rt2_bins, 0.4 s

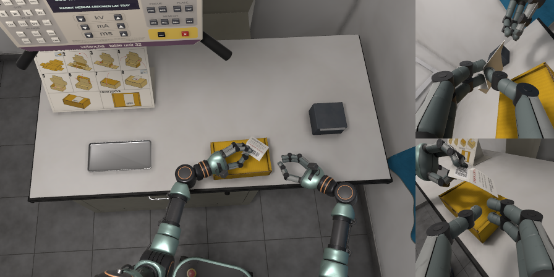R 587 -138 958, 39 85 -35, 89 -44 -7, 7, tips 0 -13 146, 12 11 146, -12 11 146. L 592 -3 976, 59 -81 0, -51 -36 -78, 0, tips 0 7 145, 12 -6 146, -12 -6 146. Base. Camera 171 57 2234, 33 7 -94, 22 -98 1

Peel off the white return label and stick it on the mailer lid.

0 128 129 128 128 128 128 243 128 128 128 128 128 128 128 128 128 128 129 128 128 128 128 255 128 128 128 128 128 128 128 128 128 128 123 130
